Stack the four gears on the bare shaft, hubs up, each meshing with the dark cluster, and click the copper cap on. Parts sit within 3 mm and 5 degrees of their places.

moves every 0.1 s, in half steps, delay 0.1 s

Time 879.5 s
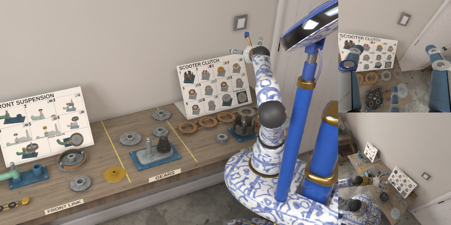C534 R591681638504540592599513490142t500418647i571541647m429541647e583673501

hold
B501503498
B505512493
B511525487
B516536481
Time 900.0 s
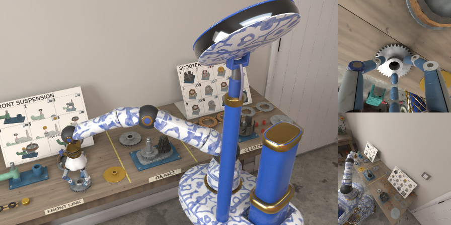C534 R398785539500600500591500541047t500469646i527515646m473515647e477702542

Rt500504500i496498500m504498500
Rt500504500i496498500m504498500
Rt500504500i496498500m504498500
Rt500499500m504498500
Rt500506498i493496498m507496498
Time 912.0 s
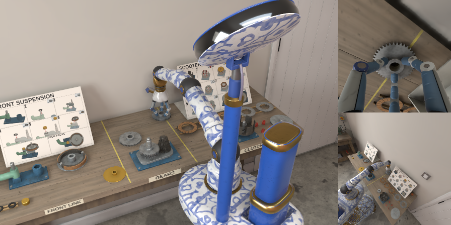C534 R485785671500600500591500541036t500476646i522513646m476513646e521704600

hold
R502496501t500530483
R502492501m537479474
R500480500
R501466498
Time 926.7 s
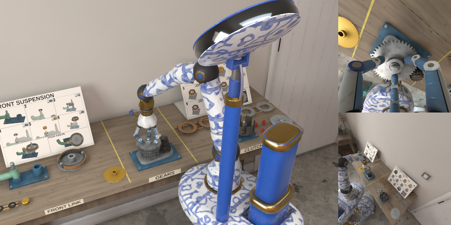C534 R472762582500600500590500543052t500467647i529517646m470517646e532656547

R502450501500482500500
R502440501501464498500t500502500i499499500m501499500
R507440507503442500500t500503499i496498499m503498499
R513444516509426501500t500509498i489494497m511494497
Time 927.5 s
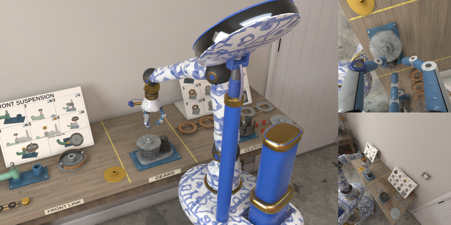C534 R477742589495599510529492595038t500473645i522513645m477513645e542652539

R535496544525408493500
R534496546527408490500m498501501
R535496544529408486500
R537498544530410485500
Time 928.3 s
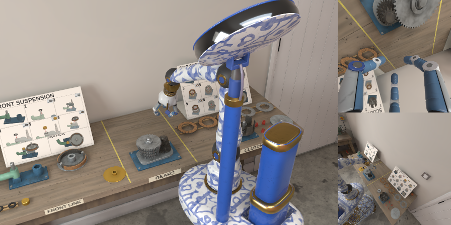C534 R492741609481592535413468538048t500468646i527516647m472516647e551651530

R529498538536416470500
R529498535536418467500
R526498533533426467500
R524500529529434469500
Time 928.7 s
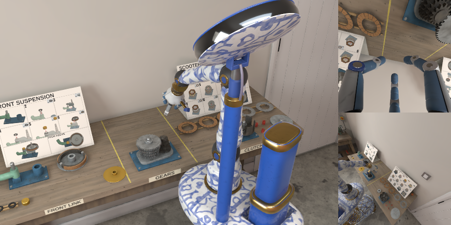C534 R498740618476586544405487473048t500468646i527516647m472516647e554651528

R517500522523450475500
R512500514518464481500
R507498507510480490500
hold
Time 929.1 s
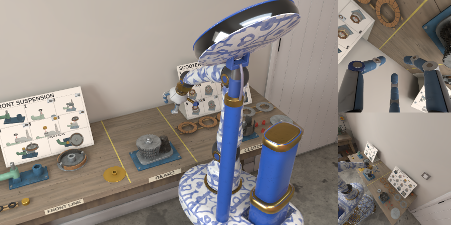C534 R501740622473583549419508442048t500468646i527516647m472516647e555651529

hold
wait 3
R502502501
hold
hold
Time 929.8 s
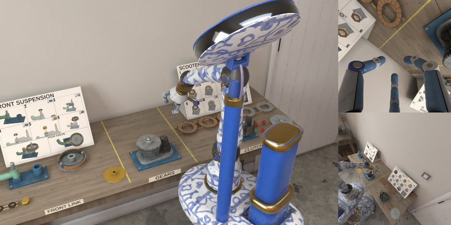C534 R502740622473583549420509441048t500468646i527516647m472516647e555651529

hold
B500499500
B499496500
B498492499
B497488498
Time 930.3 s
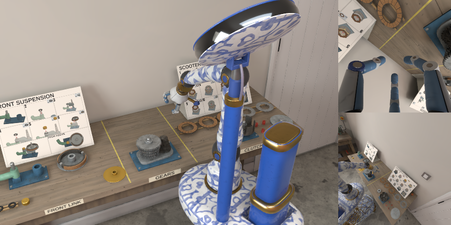C534 R502741622473583549419509441048t500468646i527516647m472516647e556651529

B496484498
B495480498
B494477498
B493472497
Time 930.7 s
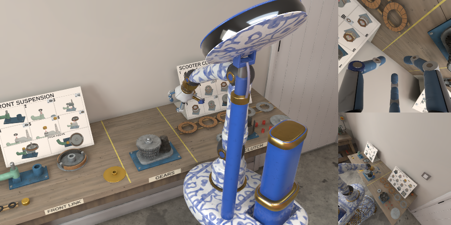C534 R509741626474583549419509442048t500468646i527516647m472516647e562651533

B492469496
B491465496
B490462496
B489460496
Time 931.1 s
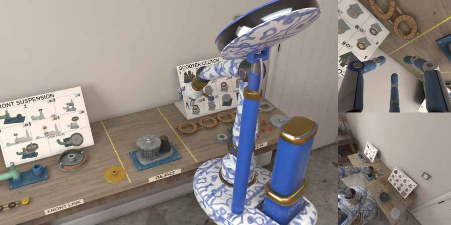C534 R522741633474583549419509443048t500468646i527516647m472516647e574651539

B489457495
B488454495
B488453495
B487450495
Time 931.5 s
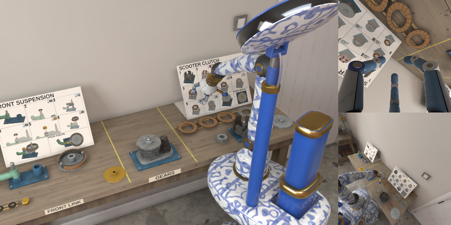C534 R540741643475583550418508444048t500468646i527516647m472516647e591651548

B487449495
B486448494
B486448494
B486447494
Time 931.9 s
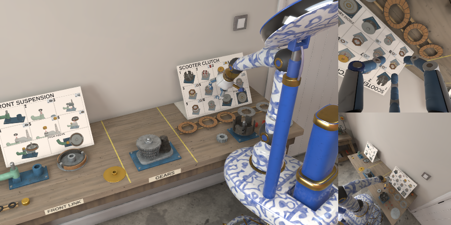C534 R562741654476583550417508445048t500468646i527516647m472516647e611651558

B486447494
B486447494
B487447494
B487448495
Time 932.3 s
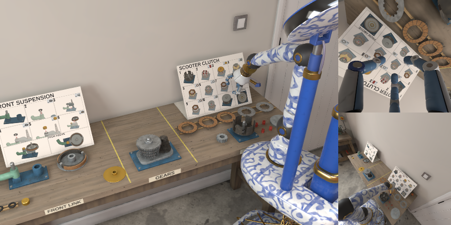C534 R585741665476583550416509447048t500468646i527516647m472516647e632651568

B487450495
B487450495
B488453495
B488455495
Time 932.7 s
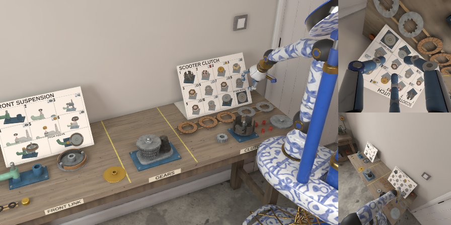C534 R607740675477583551415509448048t500468646i527516647m472516647e653651578

B489457495
B490460495
B490463496
B491465496
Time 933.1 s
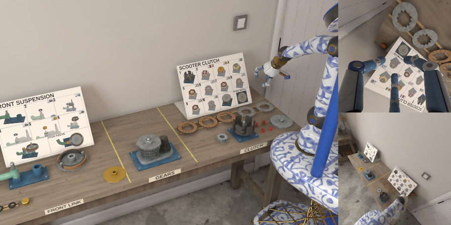C534 R626741684478583551414508449048t500468646i527516647m472516647e671651586

B492469497
B493473497
B494477497
B495480498
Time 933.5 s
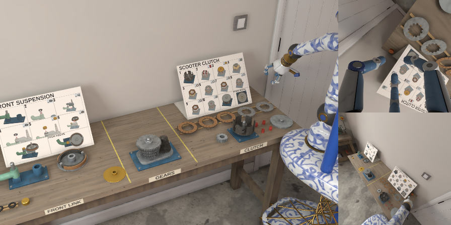C534 R640741690478583551414508450048t500468646i527516647m472516647e684651592

B496484499
B497489499
B498493499
hold
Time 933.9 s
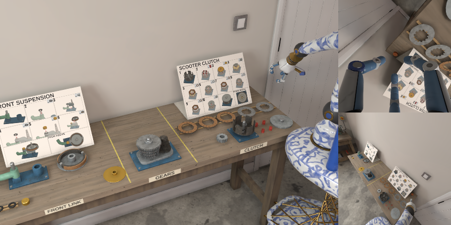C534 R648741693479583551414508450048t500468646i527516647m472516647e690651594

hold
hold
hold
hold
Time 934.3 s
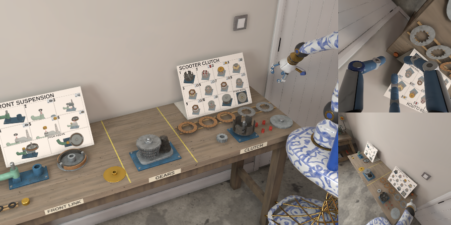C534 R648741693479583551414509451048t500468646i527516647m472516647e691651595

hold
R494508515501496498500
R486518534502490494500
R476530551500486490500
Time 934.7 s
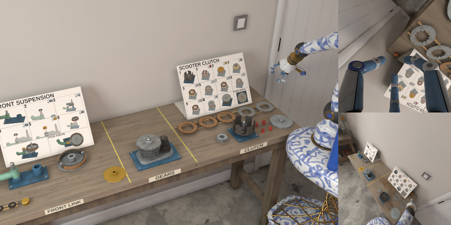C534 R648741694479583551414509450048t500468646i527516647m472516647e690651596

R469536564497482488500
R467540574492482487500
R465542580487480488500
R464544582481480489500
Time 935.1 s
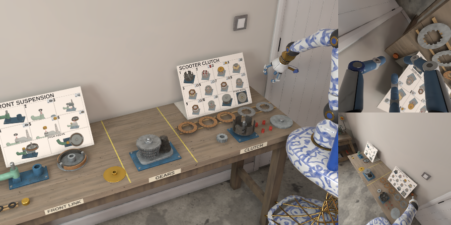C534 R642749707480586546422514439048t500468646i527516647m472516647e680654613

R462548584478480489500
R459552579478482489500
R454554571477484491500
R448560559475490494500
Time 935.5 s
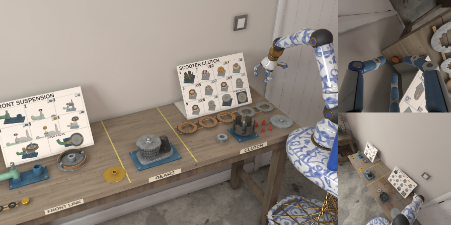C534 R634759724483594529433510427048t500468646i527516647m472516647e669665637

R445564549475496497500
R449562537477498498500
R455554525480500498500
R468538514487500498500
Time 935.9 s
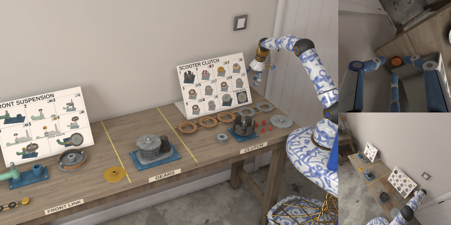C534 R622772734486599509437498422048t500468646i527516647m472516647e660686656

R478524507493500500500
R489512502497500500500
hold
R500500500500500500500
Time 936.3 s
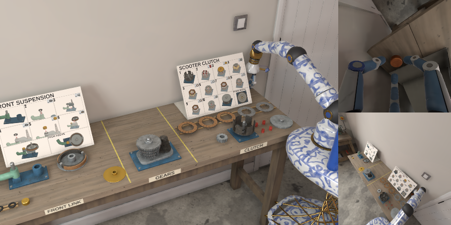C534 R617779736487599501437493423048t500468646i527516647m472516647e656697662

hold
hold
R491506499
R484512498
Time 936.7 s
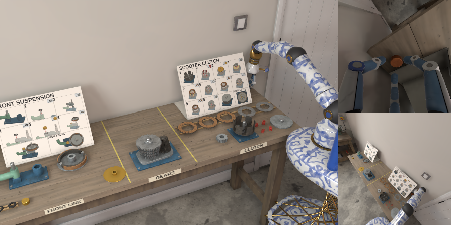C534 R617779736487599501437493423048t500468646i527516647m472516647e656697663

R485518497
R491518496
R492520497
R496522499t500502501i497499500m503498500
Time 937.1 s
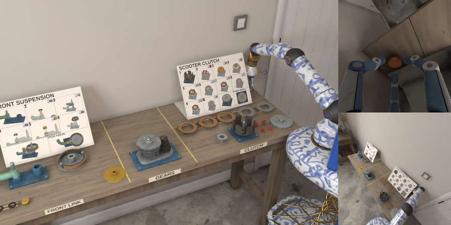C534 R614782735487599501437493423048t500468646i527516647m472516647e655699663

R498520499t500504501i496497500m505497500
R500512500t500505500i496497500
R500506500t500506500i496497500m505497500
Rt500506500i495498500m505497500
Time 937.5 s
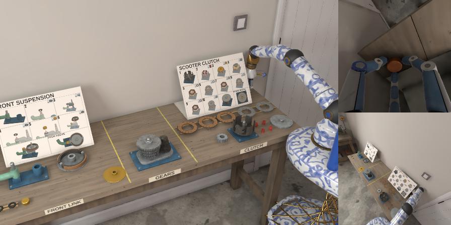C534 R614786735487599501437493423039t500473647i524513647m476513647e654701663

Rt500505500i495498500m502499500
Ri495498500m500500499
Rt500507497i493496497m509495496
Rt500518492i480488489m523487488
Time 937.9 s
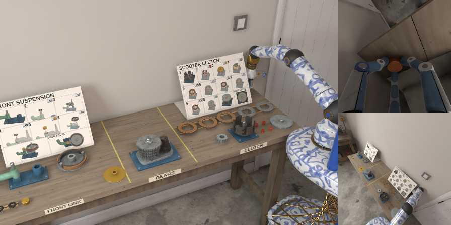C534 R614786735487599501437493423033t500476647i520512647m477513647e654701663

Rt500524488i472483482m531483482
Ri473484482m529483482
R500498500m527483483
R500496500i472485482
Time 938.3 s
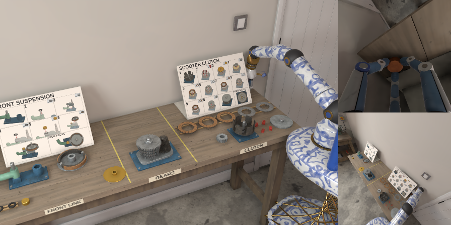C534 R614786735487599501437493423029t500478646i520511646m481512646e654701664

R502490501i472486482
R510480503
R518470503
R527458500502500501500
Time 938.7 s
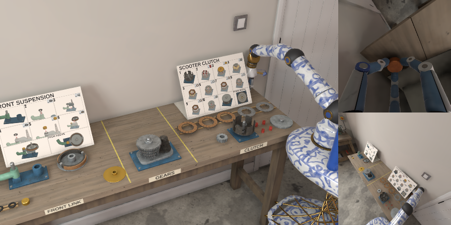C534 R615784736487599501437493423029t500478646i520511646m480512646e655700663

R536446494504500501500t500525486i469484479m530482480
R548432480509500501500t500528484i466482476m533480477
R553424467515500503500t500530482i464480472m536478473
R549422449519502504500
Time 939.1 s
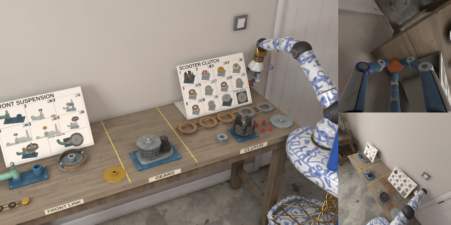C534 R624771733486599507437496422028t500479646i519511646m480512646e660688658

R539428432524502505500
R523438416530502506500
R512444408533502509500
R504450402532500510500
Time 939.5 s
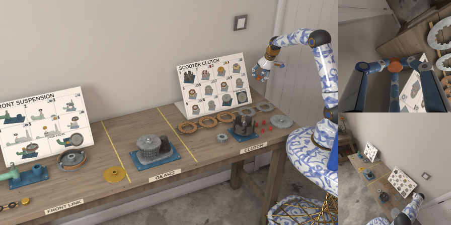C534 R631757719481594527435509424028t500479646i519511646m480512646e669665637

R498454400529500511500
R489458401523500512500
R481462403518500513500
R470468405505498511500
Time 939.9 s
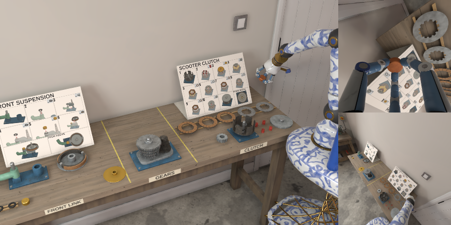C534 R629747698472584547434519427028t500479646i519511646m480512646e680653610

R460472408493496510500
R449478412489496509500
R444482413487496511500
R436486418486494510500i463480472
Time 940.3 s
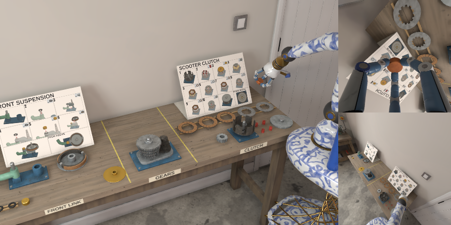C534 R620741678465582544434512426028t500479646i519511646m480512646e688651597

R434490421486494510500
R428492422486494510500
R430492423486494510500
R435492429486494510500
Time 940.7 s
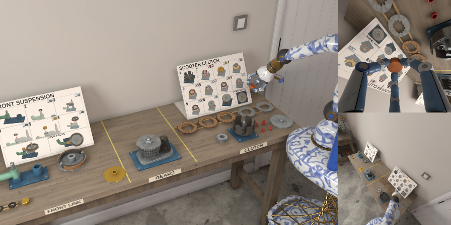C534 R606739661458583536436501423028t500479646i519511646m480512646e690651593

R443494439489496509500
R454494450491496506500
R467496464492496504500
R481498482
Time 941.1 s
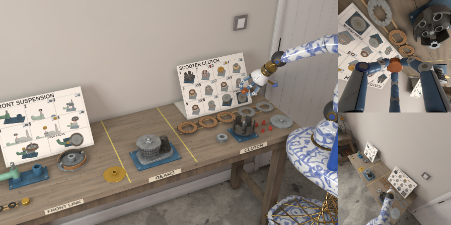C534 R595738649452583529439492421028t500479646i519511646m480512646e689651593

hold
R498500499
hold
hold
Ri463480471m535478473 B500503500
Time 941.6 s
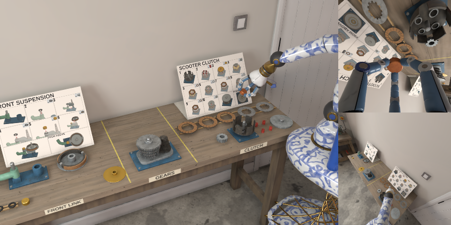C534 R593738647452583527439491421028t500479646i519511646m480512646e688651593

B501510500
B502517500
B502524500
B503530500
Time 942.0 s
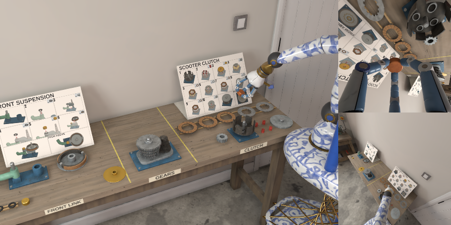C534 R589738645452583527439490421028t500479646i519511646m480512646e684651591

B504536500
B504542500
B504546500
B505550500
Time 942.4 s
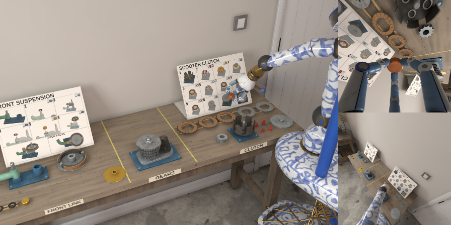C534 R575738636452583527439490421028t500479646i519511646m480512646e672651584

B506551500
B506553500
B505555500
B505554500
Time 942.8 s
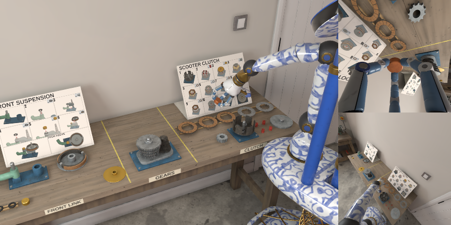C534 R556738625452583527439490421028t500479646i519511646m480512646e653651572

B505553500
B505549500
B505546500
B504543500
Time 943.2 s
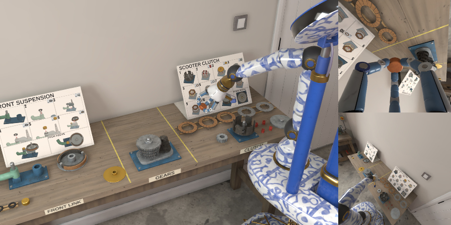C534 R537738613452583527439490421028t500479646i519511646m480512646e634651561

B504536500
B503531499
R502498501 B503525500
B502518500
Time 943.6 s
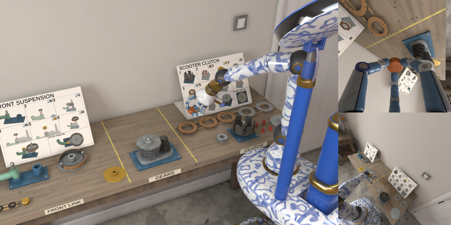C534 R524738606452583527439491421028t500479646i519511646m480512646e620651552

B501511500
hold
hold
hold
